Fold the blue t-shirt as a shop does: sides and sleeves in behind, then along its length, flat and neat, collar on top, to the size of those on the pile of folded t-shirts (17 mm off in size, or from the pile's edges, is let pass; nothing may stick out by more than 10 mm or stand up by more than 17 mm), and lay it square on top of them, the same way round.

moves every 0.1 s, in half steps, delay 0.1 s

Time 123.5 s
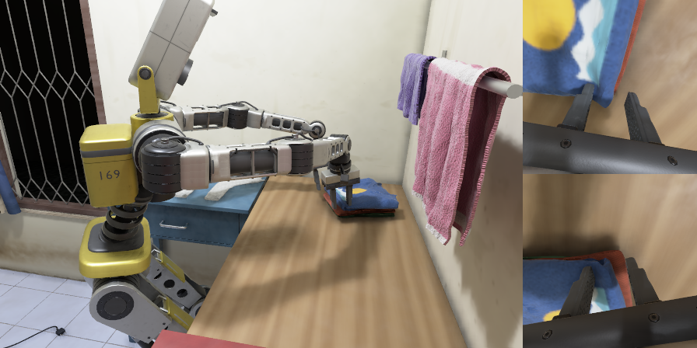C522 R564634514514599509403516483040e517570449 L556633551519597486403516483040e475570565

R490478499 L491478497501500499500
R493474499 L492474500
R494472500501500499500 L494472500500500497500
R497468500501500496500 L500468500500500494500
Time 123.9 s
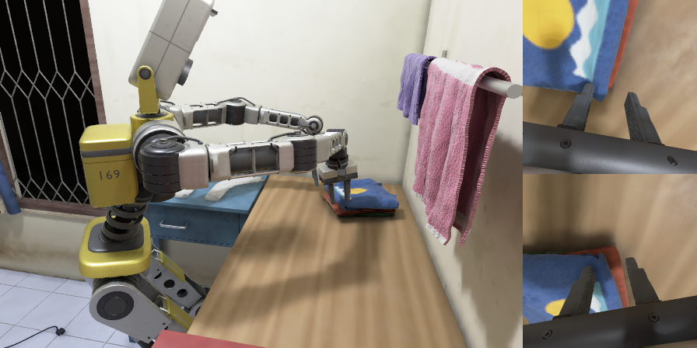C522 R562629513516598510403517483040e518567446 L554628550520597486403517483040e473567568

R503466500501500493500 L503466500501500493500
R504460501503500491500 L504462499501500493500
R507458501503500491500 L507458501501500490500
R510458501501500490500 L510460501501500490500
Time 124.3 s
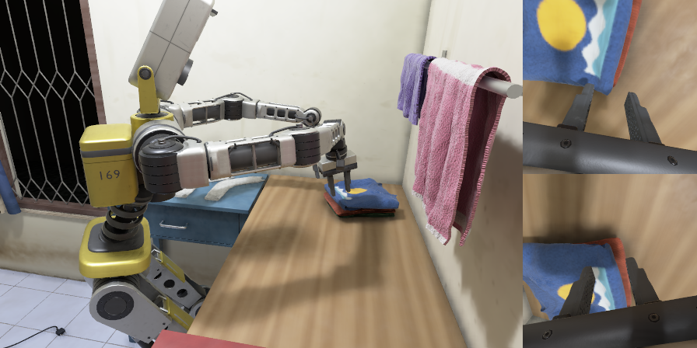C522 R562620513521597511404523483040e519562443 L555620550525596487404523483040e471563571

R511462503501500490500 L511460503501500490500
R514460503501500490500 L514460503501500490500
R518460504501500490500 L518460504503500489500
R521460504503500489500 L523460502503500489500
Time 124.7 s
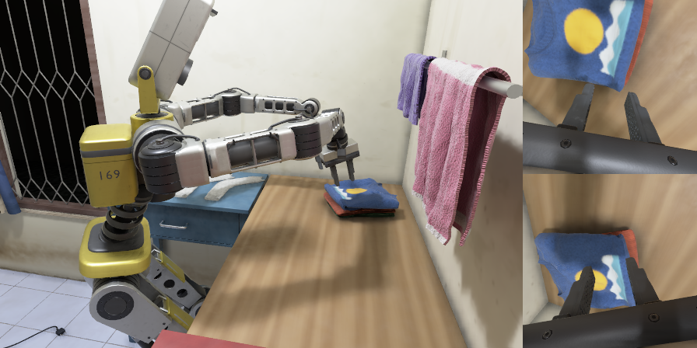C522 R565611514529595512406530484040e519557442 L558611551533594488406531484040e469560572

R524460504503500489500 L524460504501500490500
R528458505501500490500 L527460504501500490500
R530460507501500490500 L528460505501500490500
R533460506503500489500 L533460506503500489500
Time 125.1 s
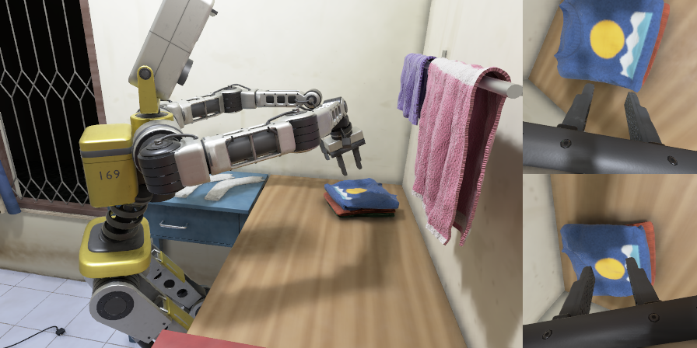C522 R571602515536592513409538484040e518554443 L563602552540591489409538484040e470557571

R531462505503500489500 L534462505503500489500
R520476502 L520476502
hold
hold
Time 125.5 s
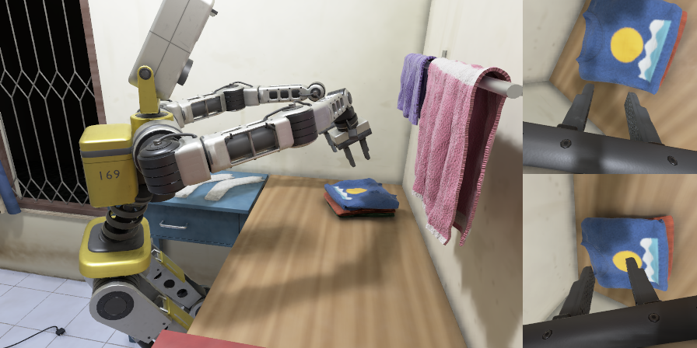C522 R576596516542590514411544485040e517551446 L569596553545589490411544485040e473554567

hold
B501500499
B505500490
B512500475
R503502497 L506502497 B517499467
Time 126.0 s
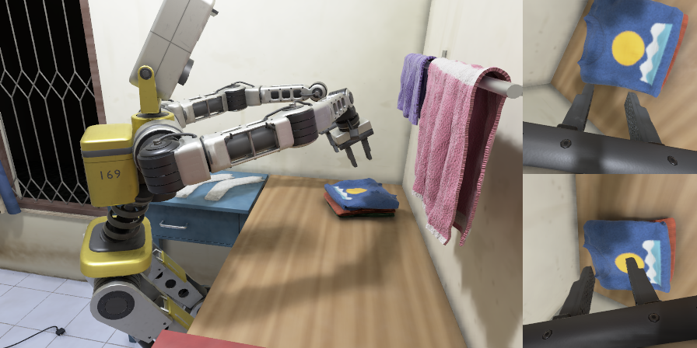C522 R578596513542590514411544486040e517551445 L572596550545588489411544486040e474554567

B515499471
B507500486
R496496504 L494498503
hold
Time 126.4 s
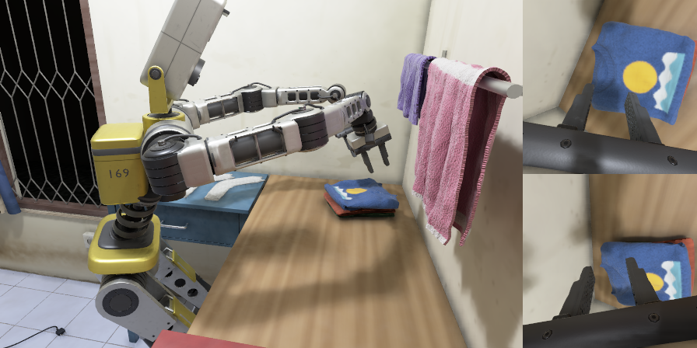C522 R586596503543590511410544493040e521551438 L583596540544589487410544493040e488555563

hold
L501500499
hold
R500500500
hold
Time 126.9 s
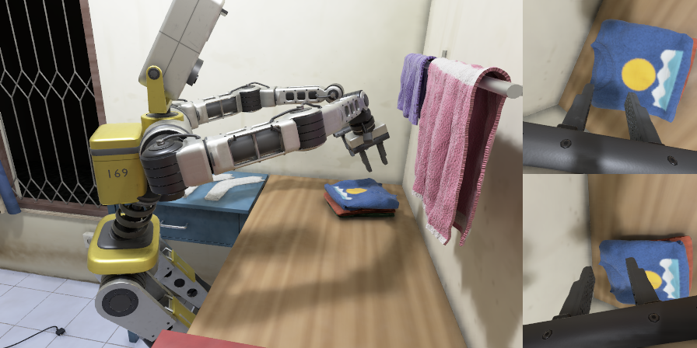C522 R586596504543590511410544492040e520551439 L582596541544589487410544492040e487554564

hold
R500504500 L500504500
R500516500e500516500 L500516500e500516500
R500532500e500534500 L500534500e500534500
R500546500e500544500 L500546500e500544500
R500552500e501546499 L500552500e499548501
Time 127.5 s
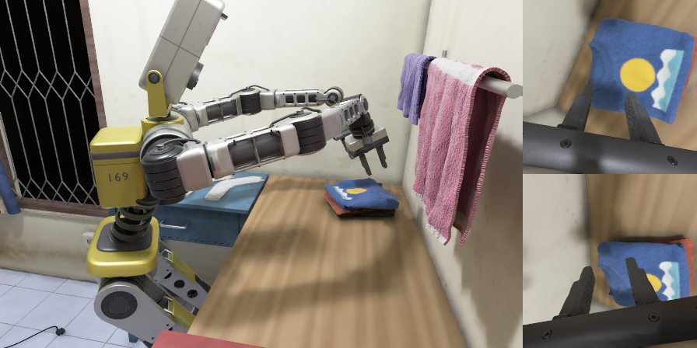C522 R586600504543590511410544492040e521555439 L582600541544589487410544492040e487558564

R500550500e501546499 L500550500e499546501
R500542500e500542500 L500542500e500542500
R500540500e500542500 L500538500e500540500
R500536500e500538500 L500534500e500538500
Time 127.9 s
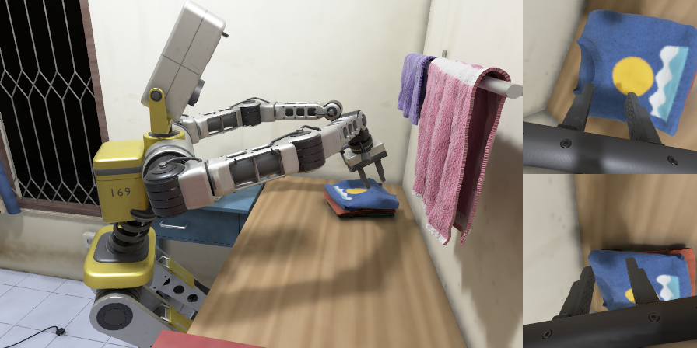C522 R586611504543590511410544492040e521565439 L582611541544589487410544492040e487568564

R500524500e499530501 L500524500e500530497
hold
hold
hold
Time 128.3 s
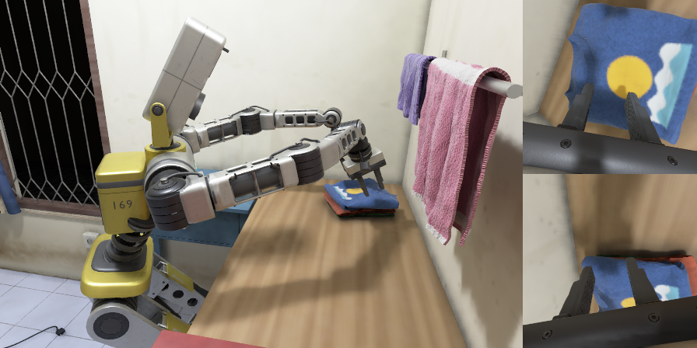C522 R586616504543590511410543492040e520571439 L582616541544589487410544492040e487575564

hold
hold
R500502500494486494497 L497502511493488499497
R501502499487472490500 L498502523484478499494
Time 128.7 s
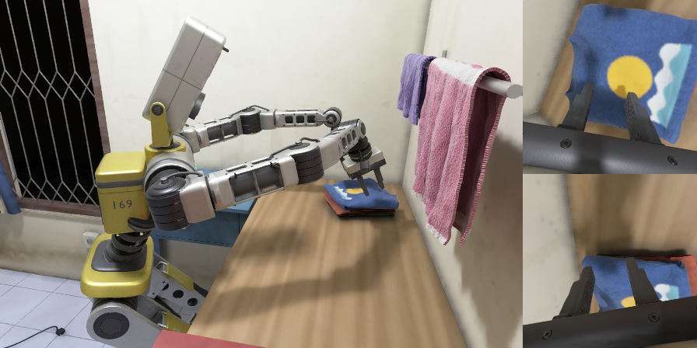C522 R586616504543590511410544492040e520571439 L582616541544589487410544492040e487574564

R501500499484468488497 L498500528483474500500
R501500499484468488494 L498500526484474499497
R503500497486468489500 L498500523483474497500
R504500499486468489497 L499502521482474499497
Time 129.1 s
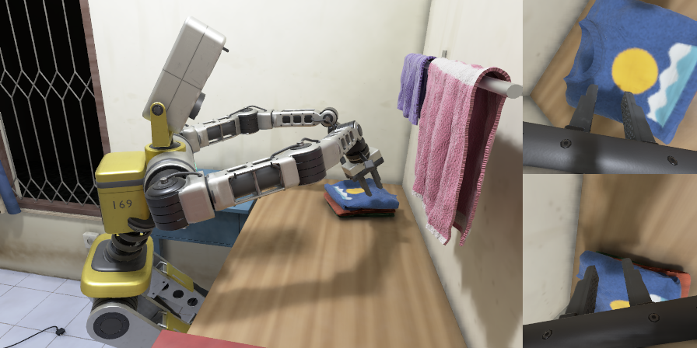C522 R586616503548587512419549468031e521570436 L581616546548587485414542471031e484575568

R504500499484468488500 L500500523483472500500
R504502499484468488497 L500500523484472499497
R506502500486468489500 L500502523484474499500
R507502498486468489497 L502504521483474497497
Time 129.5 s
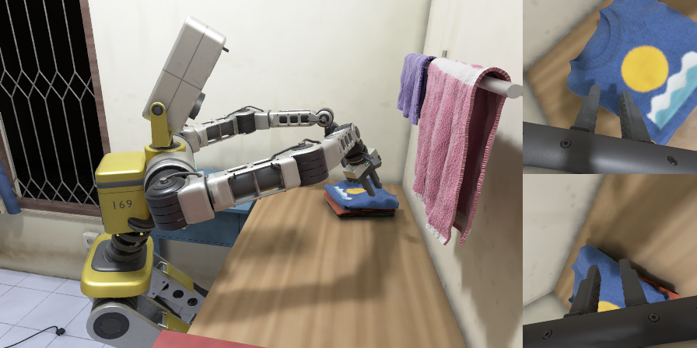C522 R587616503553584514435550443025e522570433 L581616551552584484423538448025e482576572

R506504500486468489500 L502502521483474497500
R506502500486468489496 L502502521484474499497
R508502500487468488500 L503502520484474499500
R508502500487468488500 L503502517484474499497
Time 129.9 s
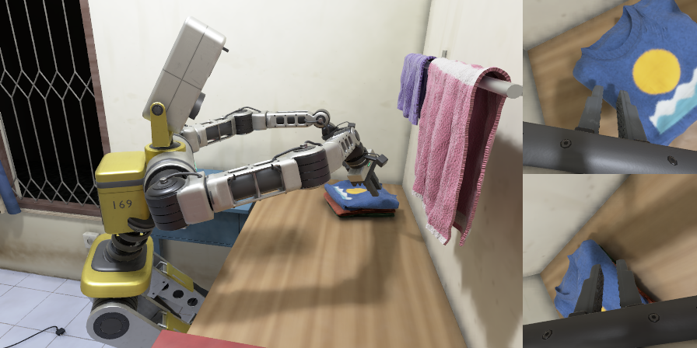C522 R588616503556581518456548424018e522570430 L581617556556581484436531430019e479578575

R507504501484468488500 L503502517482474499500
R508502500484468488494 L503502520482474499497
R508502500486468489500 L505502518484474499500
R508502500486468489500 L505504515484474499497
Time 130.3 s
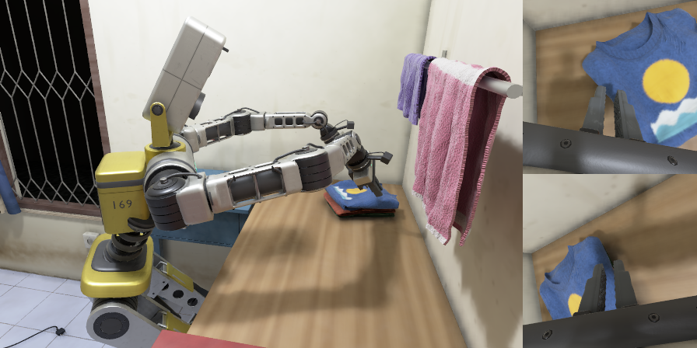C522 R590617503558578523481541411012e523571427 L582617560560579485452521415013e478579577

R508504500486468489500 L505504515484474499500
R510504498484468488496 L506504517484474499500
R511504500484466488500 L506504514483474497500
R510504501486466489500 L506504514483472497497
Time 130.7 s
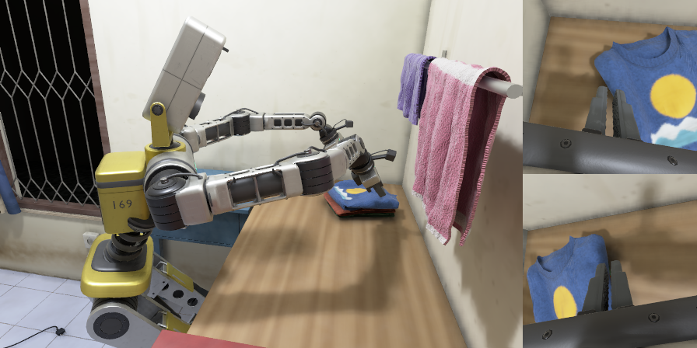C522 R592618503558576529507531405006e524572425 L583618563563577488470510405009e477579578

R510504501487468488500 L506504514483474500500
R511504500487468488494 L507504513483474500495
R511504500484468488500 L509504511483474497500
R510504501486470489500 L509506511486476497500
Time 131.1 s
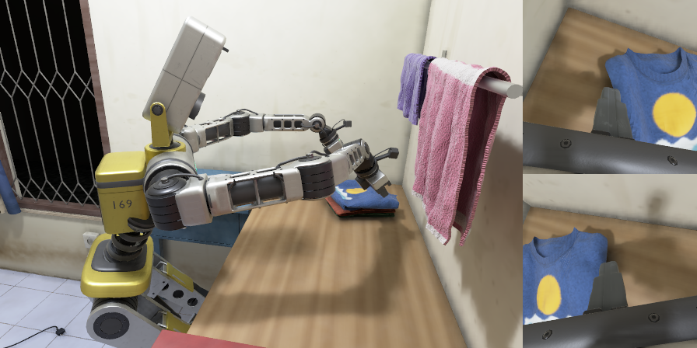C522 R594619503557574536533519408000e524574423 L585619567566575492491497400000e477580578

R510508501494480492500 L509510511491486497500
R513514501501492493500 L510514510496496496500
R516522501503496494500 L512520511497500494500
R517528503504496496500 L514528511500502494500
